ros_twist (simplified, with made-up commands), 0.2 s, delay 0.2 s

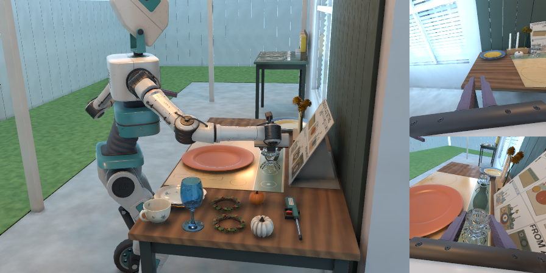R 539 -391 113, 35 79 -50, 91 -41 0, 61. L 326 482 180, 94 -22 -27, -23 -97 0, 16. Base. Camera -148 -1844 679, 26 92 -31, 96 -28 -3

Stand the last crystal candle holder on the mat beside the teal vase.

right_twist: {linear: {x: 0.002, y: -0.002, z: -0.016}, angular: {x: 0.00, y: 0.00, z: 0.00}}
right_gripper: {position: 0.084}
left_twist: {linear: {x: 0.000, y: 0.000, z: 0.000}, angular: {x: 0.00, y: 0.00, z: 0.00}}
left_gripper: {position: 0.016}
cmd_vel: {linear: {x: 0.000, y: 0.000}, angular: {z: 0.00}}
